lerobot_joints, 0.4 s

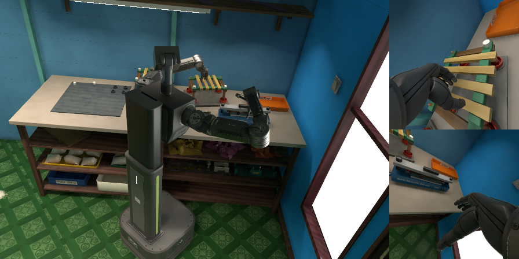R joints 137 79 -120 128 78 -73 50, 451 -302 275, 0 0 -100, 100 0 0, 81, tips 13 -10 103, 18 89 104, 3 90 105, -11 90 102, -24 88 86. L joints 79 36 -67 68 53 -73 39, 696 259 193, 0 0 -100, -99 -16 0, 42, tips 12 -12 105, 18 -66 105, 4 -66 105, -10 -67 102, -23 -69 92. Torso joints 697. Base. Camera -879 -930 1184, 63 49 -59, 66 -75 8
{"right_j1.pos": 137.1, "right_j2.pos": 79.4, "right_j3.pos": -120.4, "right_j4.pos": 128.2, "right_j5.pos": 78.4, "right_j6.pos": -72.9, "right_j7.pos": 50.2, "right_grip.pos": 100, "right_thumb_x.pos": 12.5, "right_thumb_y.pos": -10.4, "right_thumb_z.pos": 103.3, "right_index_x.pos": 17.7, "right_index_y.pos": 89.0, "right_index_z.pos": 104.3, "right_middle_x.pos": 3.3, "right_middle_y.pos": 89.6, "right_middle_z.pos": 105.3, "right_ring_x.pos": -10.5, "right_ring_y.pos": 89.9, "right_ring_z.pos": 102.2, "right_little_x.pos": -23.7, "right_little_y.pos": 87.8, "right_little_z.pos": 85.8, "left_j1.pos": 79.3, "left_j2.pos": 36.3, "left_j3.pos": -67.2, "left_j4.pos": 68.4, "left_j5.pos": 52.6, "left_j6.pos": -72.5, "left_j7.pos": 39.5, "left_grip.pos": 52, "left_thumb_x.pos": 12.1, "left_thumb_y.pos": -12.1, "left_thumb_z.pos": 104.6, "left_index_x.pos": 17.7, "left_index_y.pos": -66.4, "left_index_z.pos": 105.4, "left_middle_x.pos": 3.7, "left_middle_y.pos": -66.5, "left_middle_z.pos": 105.4, "left_ring_x.pos": -10.4, "left_ring_y.pos": -67.1, "left_ring_z.pos": 102.3, "left_little_x.pos": -23.5, "left_little_y.pos": -69.1, "left_little_z.pos": 92.0, "t1.pos": 697.1, "forward.pos": 0.0, "left.pos": 0.0, "turn_left.pos": 0.0}

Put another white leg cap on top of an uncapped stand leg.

{"right_j1.pos": 137.1, "right_j2.pos": 79.3, "right_j3.pos": -120.5, "right_j4.pos": 128.2, "right_j5.pos": 78.4, "right_j6.pos": -72.8, "right_j7.pos": 50.2, "right_grip.pos": 100, "right_thumb_x.pos": 12.5, "right_thumb_y.pos": -10.3, "right_thumb_z.pos": 103.3, "right_index_x.pos": 17.8, "right_index_y.pos": 89.0, "right_index_z.pos": 104.3, "right_middle_x.pos": 3.3, "right_middle_y.pos": 89.6, "right_middle_z.pos": 105.3, "right_ring_x.pos": -10.6, "right_ring_y.pos": 89.9, "right_ring_z.pos": 102.2, "right_little_x.pos": -23.7, "right_little_y.pos": 87.8, "right_little_z.pos": 85.8, "left_j1.pos": 79.3, "left_j2.pos": 36.2, "left_j3.pos": -67.2, "left_j4.pos": 68.3, "left_j5.pos": 52.7, "left_j6.pos": -72.4, "left_j7.pos": 39.4, "left_grip.pos": 51, "left_thumb_x.pos": 12.2, "left_thumb_y.pos": -12.2, "left_thumb_z.pos": 104.6, "left_index_x.pos": 17.7, "left_index_y.pos": -66.2, "left_index_z.pos": 105.4, "left_middle_x.pos": 3.7, "left_middle_y.pos": -66.6, "left_middle_z.pos": 105.4, "left_ring_x.pos": -10.4, "left_ring_y.pos": -66.8, "left_ring_z.pos": 102.3, "left_little_x.pos": -23.4, "left_little_y.pos": -68.5, "left_little_z.pos": 92.0, "t1.pos": 697.1, "forward.pos": -76.7, "left.pos": 92.1, "turn_left.pos": 0.0}
